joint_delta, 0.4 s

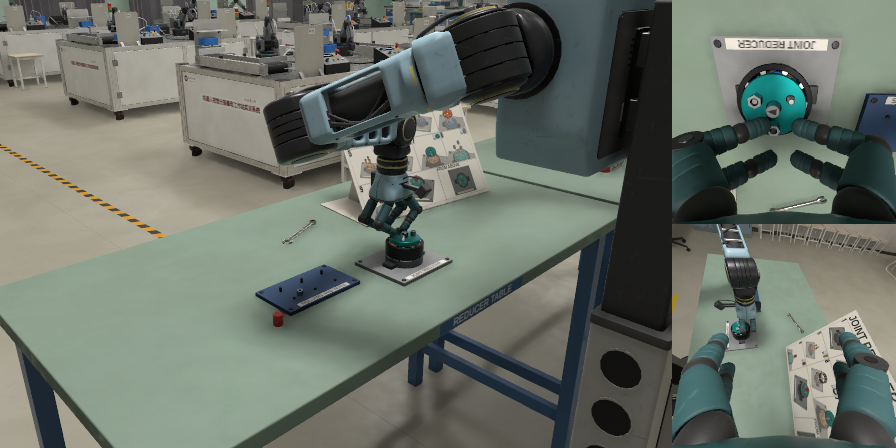R joints 1 65 18 126 -69 74 -141, 417 -217 346, 30 76 -57, 95 -22 21, 112, tips 19 -66 131, 19 66 131, -19 66 131, -19 -66 131. L joints 65 26 -93 104 64 -82 -10, 381 36 57, 0 0 -100, 1 100 0, 17, tips 19 14 109, 19 -19 111, -19 -14 109, -19 14 109. Torso joints 773. Base. Camera -345 885 525, 67 -64 -37, -70 -72 -1

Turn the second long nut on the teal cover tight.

R503502495499500498500500r500500500 L499480501484501497502490t500500500i500510496m500500500r500500500 B500500500
